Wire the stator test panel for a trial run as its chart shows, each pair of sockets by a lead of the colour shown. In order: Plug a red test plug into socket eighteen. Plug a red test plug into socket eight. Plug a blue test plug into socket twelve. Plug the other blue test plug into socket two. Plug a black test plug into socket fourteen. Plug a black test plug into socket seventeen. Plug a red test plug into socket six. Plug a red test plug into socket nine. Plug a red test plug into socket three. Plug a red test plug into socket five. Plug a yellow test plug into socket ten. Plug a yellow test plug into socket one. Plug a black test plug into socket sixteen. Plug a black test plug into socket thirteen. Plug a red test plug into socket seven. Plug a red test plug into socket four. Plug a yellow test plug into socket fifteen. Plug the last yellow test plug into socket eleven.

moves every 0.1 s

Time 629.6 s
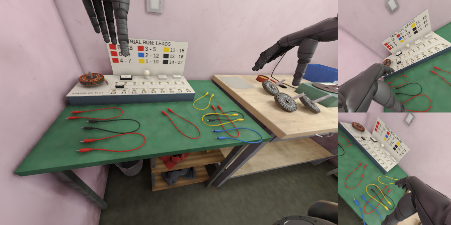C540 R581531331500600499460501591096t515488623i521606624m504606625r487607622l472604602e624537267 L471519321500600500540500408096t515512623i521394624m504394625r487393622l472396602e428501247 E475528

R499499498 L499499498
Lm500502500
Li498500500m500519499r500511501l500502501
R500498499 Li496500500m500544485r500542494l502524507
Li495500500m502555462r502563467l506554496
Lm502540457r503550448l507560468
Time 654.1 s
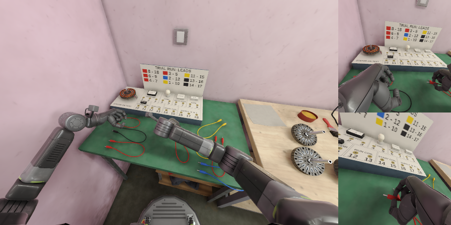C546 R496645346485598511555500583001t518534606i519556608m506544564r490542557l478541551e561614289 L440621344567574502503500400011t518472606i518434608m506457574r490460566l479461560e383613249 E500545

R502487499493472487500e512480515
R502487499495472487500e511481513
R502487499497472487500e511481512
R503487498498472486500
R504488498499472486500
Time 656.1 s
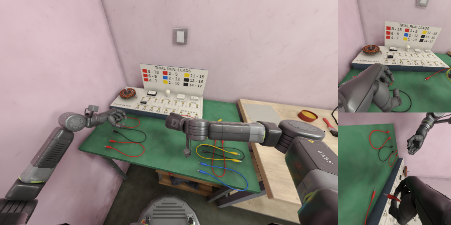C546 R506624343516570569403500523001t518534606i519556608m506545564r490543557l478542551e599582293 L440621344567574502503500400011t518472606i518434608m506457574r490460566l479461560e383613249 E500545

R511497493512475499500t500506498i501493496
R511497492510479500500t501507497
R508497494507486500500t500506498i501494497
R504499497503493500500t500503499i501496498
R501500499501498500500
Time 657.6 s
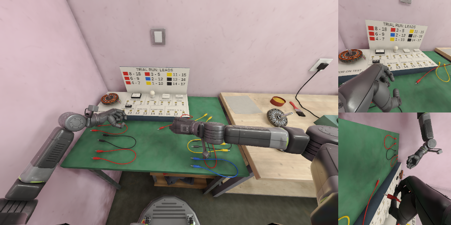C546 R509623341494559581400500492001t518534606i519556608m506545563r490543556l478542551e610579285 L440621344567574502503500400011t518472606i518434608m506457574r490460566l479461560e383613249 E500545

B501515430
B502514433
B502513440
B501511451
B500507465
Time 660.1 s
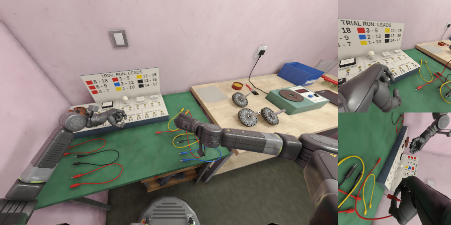C546 R515623351515550585402500517001t518535607i519556608m506545563r490543556l478542551e606587285 L440621344567574502503500400011t518472606i518434608m506457574r490460566l479461560e383613249 E500545

R457498536503506500500t501509496i502490494
R458499536503506500500
R458499538503505499500
R460500539503505499500e447503523
R464501540503506500500e449500519
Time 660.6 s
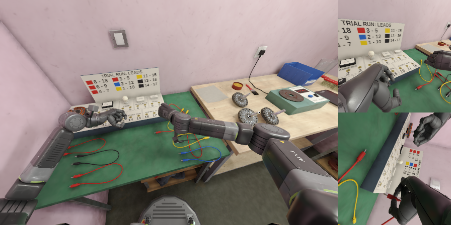C546 R494623370524546586404501527001t518535607i519556608m506545563r490543556l478542551e580592299 L440621344567574502503500400011t518472606i518434608m506457574r490460566l479461560e383613249 E500545

R470504538503506500500
R480509532502505499500
R490512524502505499500
R497513514502503500500
R500511506
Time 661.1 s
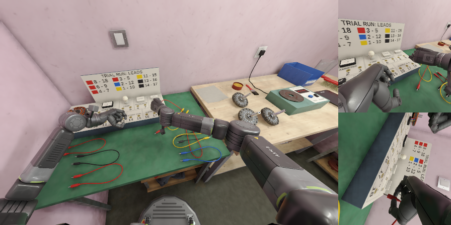C546 R486628384533543584407500536001t518535607i519556608m506545563r490543556l478542551e563594303 L440621343567574502503500400011t518472606i518434608m506457574r490460566l479461560e384613249 E500545

R502507501t500508497l500500499
R502503500t500505498i502493496
Rt500504499i501494497
Rl501500501
hold
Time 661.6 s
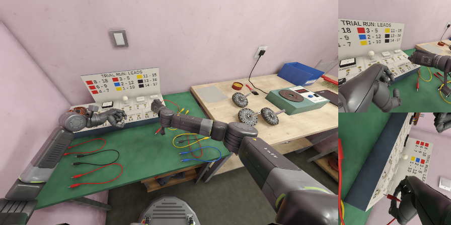C546 R485630385532542585407500536001t518534607i519555608m506545563r490543556l478542551e562595302 L440621343567574502503500400011t518472606i518434608m506457574r490460566l479461560e383613249 E500545

Rm500499501r500500501
hold
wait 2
R502498498
hold
hold
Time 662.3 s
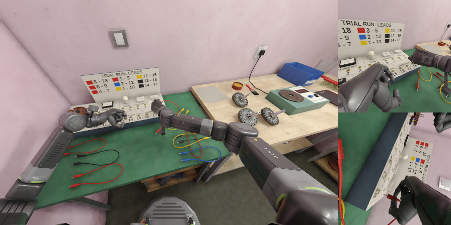C546 R486630385532542585407500536001t518534607i519555608m506544564r490543557l478542552e563595302 L440621343567574502503500400011t518472606i518434608m506457574r490460566l479461560e383613249 E500545

hold
R500505499
R500510499501500499500
R500511499
R501508500501500500500
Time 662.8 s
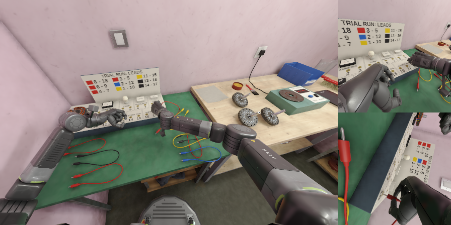C546 R486633385533541585407501536001t518534607i519555608m506544564r490543557l478542552e562597302 L440621343567574502503500400011t518472606i518434608m506457574r490460566l479461560e383613249 E500545

R501505500
R501503499
hold
Rt500505498i501494496
Rt501506497i502493495m500501499r499500499
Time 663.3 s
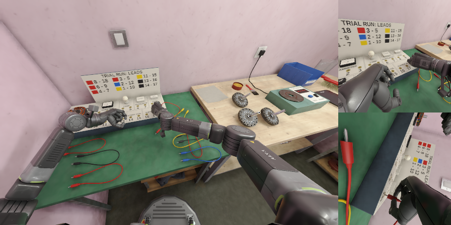C546 R485634385532541585406500535001t517534607i519556608m506544564r490543557l478542552e561598301 L440621344567574502503500400011t518472606i518434608m506457574r490460566l479461560e383613249 E500545

Rt501507497i502492495
Rt501508497i502491494l500500499
R502501499t501514493i502486490m500500501r500500501l500499500
R502503499t503522486i504479483m500499501
R502505499t504525483i505477480
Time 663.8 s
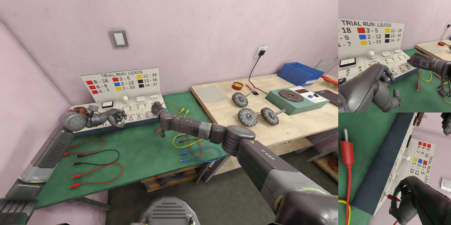C546 R485635385532541585406500535000t517535607i519556608m506545564r490543557l478541551e561598301 L440621344567574502503500400011t518472606i518434608m506457574r490460566l479461560e383613249 E500545

R503509499r500500499l500501500
R503512499m500500499
R504514499i506476480
R504518497t504524484
R505521497
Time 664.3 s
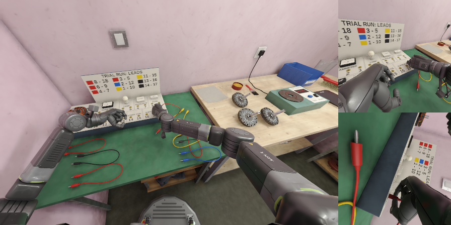C546 R486638386532540586406499535000t515536606i518556609m506545563r490543556l478542551e561600300 L440621344567574502503500400011t518472606i518434608m506457574r490460566l479461560e383613249 E500545

R505520497t505524484i506476481
R505522497
R505522497
R505520497
hold
hold
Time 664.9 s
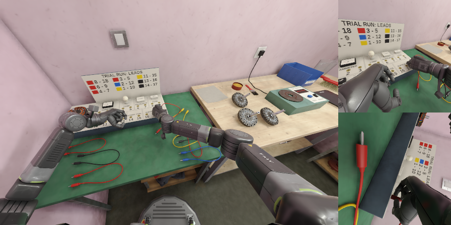C546 R486639386532540586406498535000t511537605i518557610m506545563r490543556l478542551e560602300 L440621344567574502503500400011t518472606i518434608m506457574r490460566l479461560e383613250 E500545

R502506498e500497502
R500496499t508518489i505480485e500492505
R499494499t503506497i502492496
Rt499500499i500501500
Rt498499499
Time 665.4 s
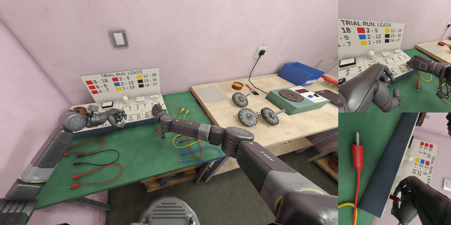C546 R486638385532542585407500535000t512536606i519558610m506545563r490543556l478542551e561599300 L440621343567574502503500400011t518472606i518434608m506457574r490460566l479461560e383613249 E500545

Rt498499500i499502500
R501497500t499498500i500502500
R501498500t500494501i499507499m500500502r500499501l500499501
Rt503493502i499506499m500499506r500498504l500500503
Rt505495501i500503499l501499504
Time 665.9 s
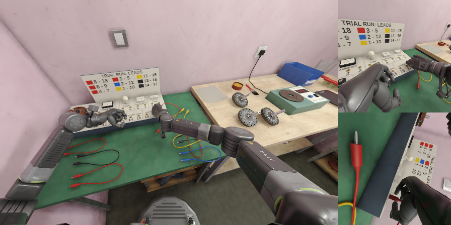C546 R486638385532541585406500535010t513529607i517564609m506544567r490541559l477541553e561599300 L440621344567574502503500400011t518472606i518434608m506457574r490460566l479461560e383613249 E500545

Rt504501500i500500499m500500506r500497504l501498506
R501498498t503500499i500502499m500500506r500499505
R499496494l500500502
R498493490499501500500t501498500r500501503l501500502
R496488485494502502500t500496500i499503500m500500501
